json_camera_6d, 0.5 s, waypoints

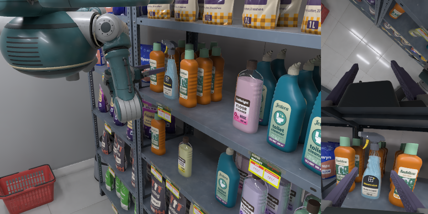R -26 -170 1179, 70 -26 66, 71 25 -65, 80. L -252 -166 1179, 0 93 36, 98 7 -19, 80. Camera 1647, 0 -93 -36
{"right": {"position": [-0.026, -0.170, 1.179], "rotation": [-0.006, -0.932, -0.362, 0.714, 0.250, -0.655], "gripper": 0.080}, "left": {"position": [-0.252, -0.166, 1.179], "rotation": [0.206, -0.358, 0.911, 0.979, 0.071, -0.193], "gripper": 0.080}}

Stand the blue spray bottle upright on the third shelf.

{"right": {"position": [0.013, -0.185, 1.215], "rotation": [-0.006, -0.932, -0.363, 0.719, 0.249, -0.649], "gripper": 0.080}, "left": {"position": [-0.252, -0.166, 1.179], "rotation": [0.206, -0.358, 0.911, 0.978, 0.071, -0.194], "gripper": 0.080}}
